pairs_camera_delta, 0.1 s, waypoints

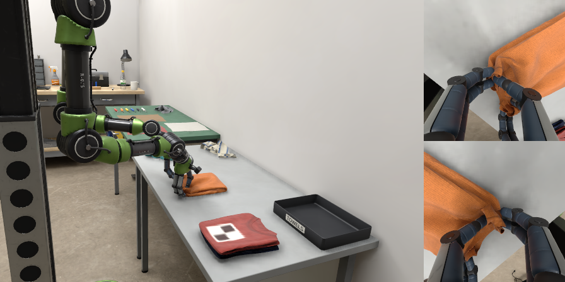R -114 204 1315, -2 94 33, -50 28 -82, 19, tips 0 -17 144, 12 19 146, -12 18 146. L -153 154 1414, 15 96 24, 97 -10 -21, 0, tips 0 6 143, 12 -8 145, -12 -7 145. Base. Camera 1372, 5 -96 -27

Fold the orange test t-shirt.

R: position x=+0 y=+2 z=+2 rotation rx=-0.2 ry=+0.0 rz=+0.2 grip=-4 thumb thumb_x=+0 thumb_y=+1 thumb_z=+1 index index_x=+0 index_y=-3 index_z=+0 middle middle_x=+0 middle_y=-2 middle_z=+1 | L: position x=+0 y=+0 z=+0 rotation rx=+0.4 ry=+0.6 rz=-0.2 thumb thumb_x=+0 thumb_y=-6 thumb_z=-3 index index_x=+0 index_y=+6 index_z=-3 middle middle_x=+0 middle_y=+5 middle_z=-2 | base forward=+1 left=+0 turn_left=+0.0
